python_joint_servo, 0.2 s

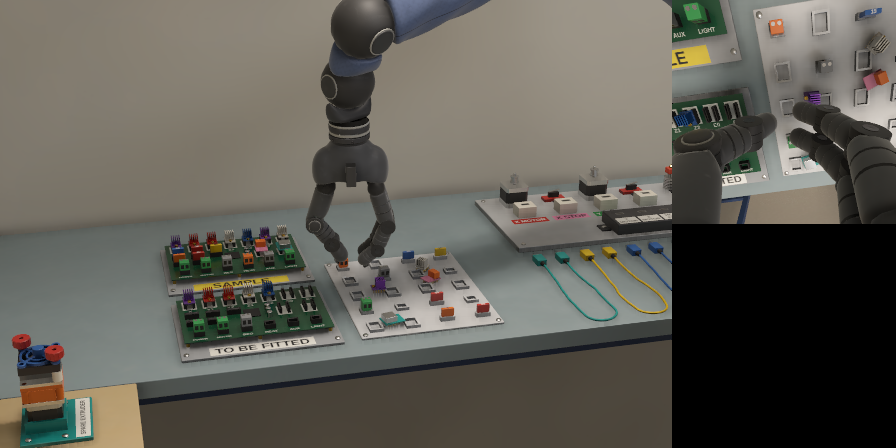R joints 118 23 -120 97 -71 23 -51, 795 -98 79, -1 -3 -100, -84 -53 2, 14, tips 0 -19 176, 15 18 178, -15 17 178. Torso joints 527. Base. Camera 6 1234 774, 48 -78 -39, -85 -52 -1
arm.servo_j([2.058, 0.397, -2.088, 1.701, -1.236, 0.397, -0.887])
arm.gripper.move(0.014)
arm.move_thumb(0.000, -0.019, 0.176)
arm.move_index(0.015, 0.018, 0.178)
arm.move_middle(-0.015, 0.017, 0.178)
torso.move(0.527)
base.move(0.000, 0.000, 0.000)

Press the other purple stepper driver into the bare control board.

arm.servo_j([2.043, 0.453, -2.059, 1.753, -1.266, 0.379, -0.619])
